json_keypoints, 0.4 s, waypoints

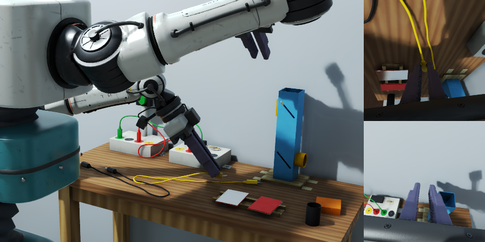R 588 -310 326, 77 -2 -64, -3 -100 0, 20. L 484 -245 44, 22 -55 -80, 95 31 5, 13. Base. Camera -644 -724 493, 86 44 -26, 46 -89 2
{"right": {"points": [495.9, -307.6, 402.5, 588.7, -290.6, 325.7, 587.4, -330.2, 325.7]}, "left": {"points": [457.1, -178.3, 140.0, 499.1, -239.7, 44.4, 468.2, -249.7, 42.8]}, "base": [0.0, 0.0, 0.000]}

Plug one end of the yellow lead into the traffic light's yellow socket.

{"right": {"points": [495.9, -307.5, 402.5, 588.8, -290.7, 325.9, 587.5, -330.2, 325.9]}, "left": {"points": [471.3, -157.5, 214.0, 509.4, -192.9, 105.4, 490.0, -192.2, 100.3]}, "base": [-0.1, 0.0, 0.000]}
